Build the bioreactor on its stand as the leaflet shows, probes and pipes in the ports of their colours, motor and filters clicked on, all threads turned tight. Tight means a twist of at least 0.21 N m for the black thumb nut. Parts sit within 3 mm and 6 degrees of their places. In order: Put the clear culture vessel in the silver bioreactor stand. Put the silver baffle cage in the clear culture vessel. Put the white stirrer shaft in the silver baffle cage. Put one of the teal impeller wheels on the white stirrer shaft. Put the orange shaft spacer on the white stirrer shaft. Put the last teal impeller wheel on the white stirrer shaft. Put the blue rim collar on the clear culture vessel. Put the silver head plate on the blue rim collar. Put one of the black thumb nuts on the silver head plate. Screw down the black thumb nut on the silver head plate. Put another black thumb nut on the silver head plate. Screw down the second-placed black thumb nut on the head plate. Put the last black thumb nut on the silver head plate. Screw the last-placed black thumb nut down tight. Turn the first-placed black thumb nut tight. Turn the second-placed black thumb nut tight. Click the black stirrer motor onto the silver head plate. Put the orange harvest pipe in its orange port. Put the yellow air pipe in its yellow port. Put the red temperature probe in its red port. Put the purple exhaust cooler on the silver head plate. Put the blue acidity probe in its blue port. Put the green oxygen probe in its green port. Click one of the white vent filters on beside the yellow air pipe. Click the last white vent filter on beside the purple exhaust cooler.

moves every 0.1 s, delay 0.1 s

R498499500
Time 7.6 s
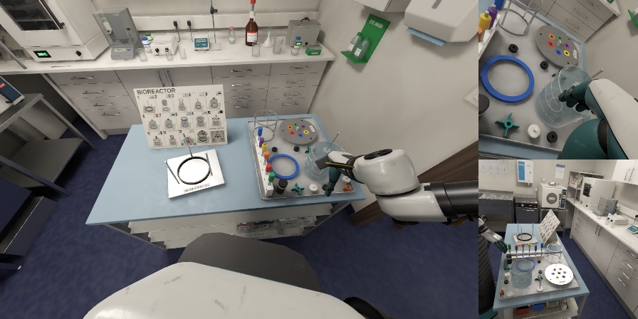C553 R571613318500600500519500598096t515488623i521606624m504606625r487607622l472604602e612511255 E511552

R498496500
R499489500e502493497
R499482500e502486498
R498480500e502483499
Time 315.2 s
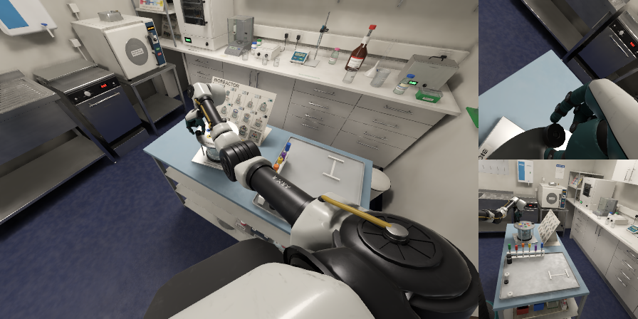C550 R451626398500600500404500528018t507523625i523568626m507545570r490542562l478541556e501585320 E475550

Rt500509500i500491499
Rt507510499i494490497
Rt508510499i493490497
Rt509506499i495494498
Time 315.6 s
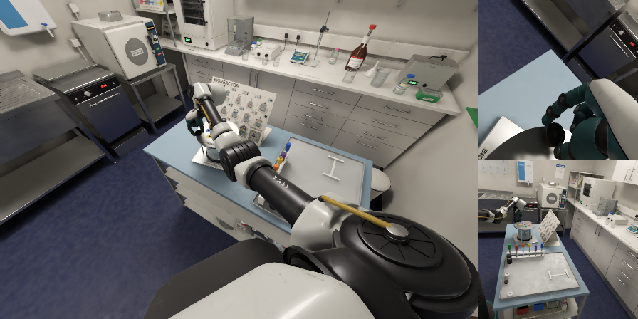C550 R451626398500600500404500528004t499532625i530558626m507545570r490542562l478541556e501585320 E475550

R499498498t510505500
Rt511506499i495494498
Rt511506499i494495498
Rt512507498i493495497
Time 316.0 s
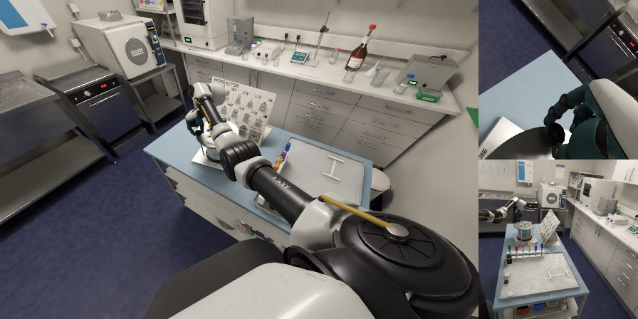C550 R451626398500600500404500528007t503530625i527559626m507545570r490542562l478541556e501585319 E475550

Rt512508498i493494497
Rt512509497i494492497
Rt510510497i495491497
Rt508511497i498491498
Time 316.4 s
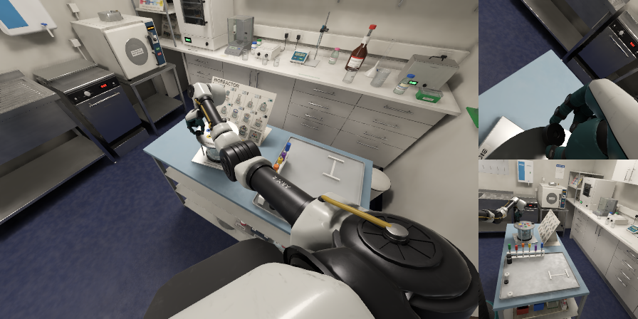C550 R451626398500600500404500528012t511527625i519564626m507545570r490542562l478541556e501585319 E475550

Rt504499500i498502500
Rt502496500i499505500
Rt501496500
Rt494498500i506502500
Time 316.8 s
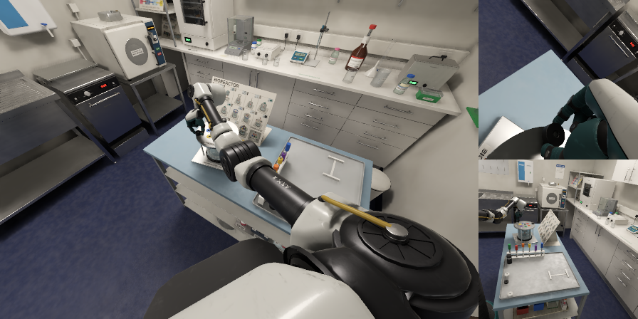C550 R451626398500600500404500528016t516525625i515566626m507545570r490542562l478541556e501585319 E475550

Rt487502500i513498500
Rt483507500i516494500
Rt487509500i511492500
Rt496509499i503492499
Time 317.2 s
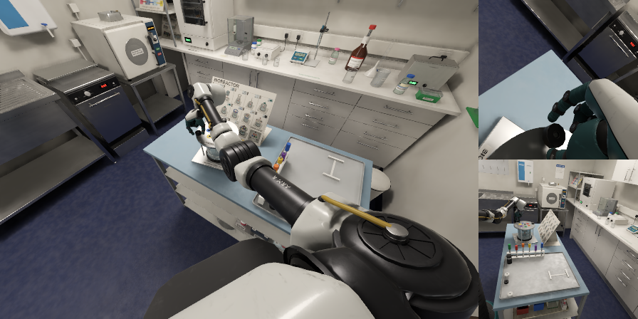C550 R451626398500600500404500528016t504525625i527566626m507545570r490542562l478541556e501585320 E475550

Rt505510499i497490498
Rt509510499i494489498
Rt509506500i495493498
Rt509505500i495494498
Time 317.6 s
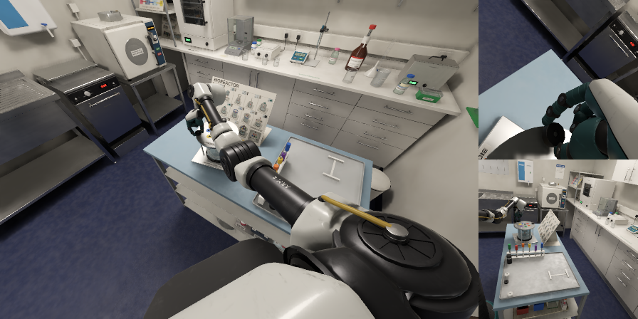C550 R451626398500600500404500528003t500533624i530557626m507545570r490542562l478541556e501585319 E475550

Rt509505499i494494497
Rt511505499i494495498
Rt512506498i493495497
Rt513507498i493494497
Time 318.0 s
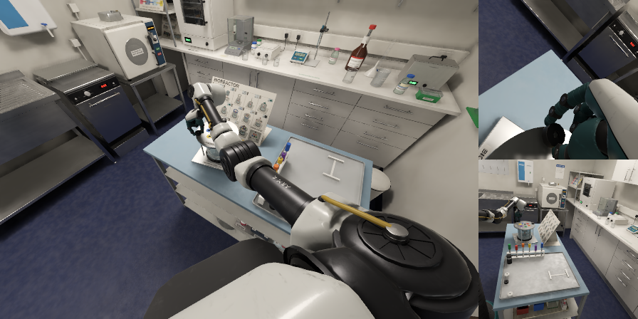C550 R451626398500600500404500528007t503530624i526560626m507545570r490542562l478541556e501585319 E475550

Rt512509498i493493497
Rt512510498i495492498
hold
Rt505500499i498501500
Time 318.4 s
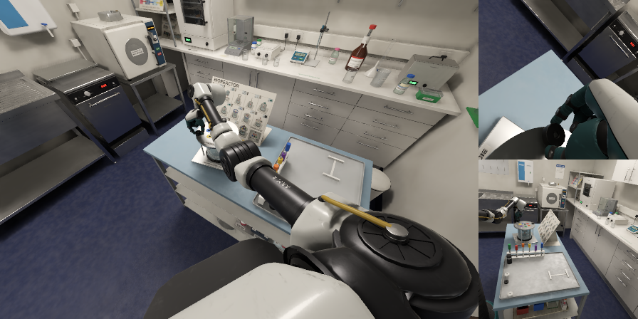C550 R451626398500600500404500528013t512526625i517564626m507545570r490542562l478541556e502585319 E475550

Rt503497500i498503500
Rt502496500i499504500
Rt497497500i503503500
Rt489500500i510500500
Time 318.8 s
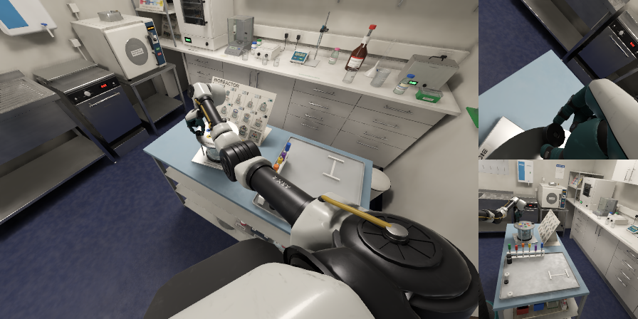C550 R451626398500600500404500528018t516524625i515568626m507545570r490542562l478541556e501585319 E475550

Rt484505500i515495500
Rt485508500i514492500
Rt493509499i507492499
Rt502510499i499491498
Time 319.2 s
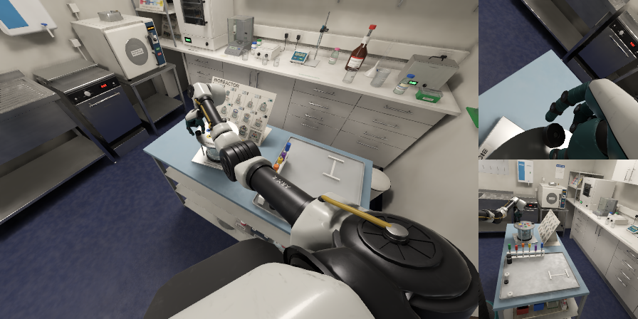C550 R451626398500600500404500528013t501526625i530564627m507545570r490542562l478541556e501585320 E475550

Rt507511499i494489497
Rt509507500i494492498
Rt509506500
Ri494494498
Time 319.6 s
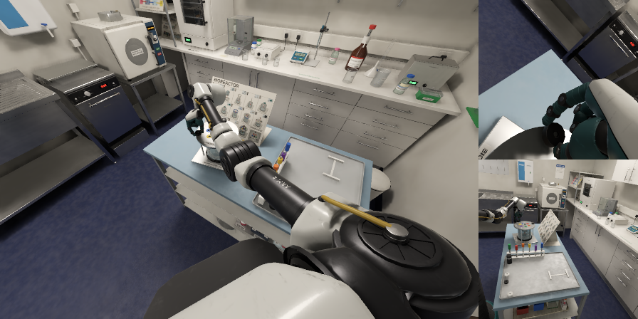C550 R451626398500600500404500528004t500532625i530558626m507545570r490542562l478541556e501585320 E475550

Rt510506499
Rt511506498i493494497
Rt513507498i493494497
Rt514508498i493493497
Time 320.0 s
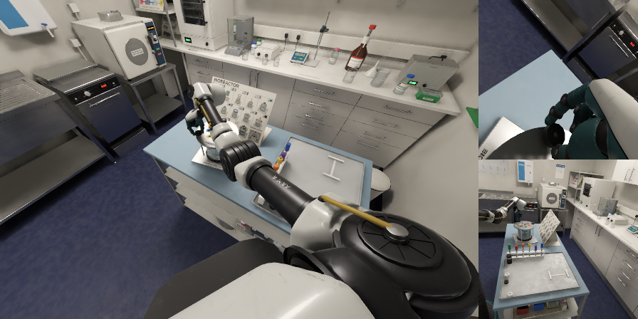C550 R451626398500600500404500528009t503529625i525561626m507545570r490542562l478541556e501585320 E475550

Ri494492497
Rt511511497
Rt506501499i497500500
Rt504499499i498502500
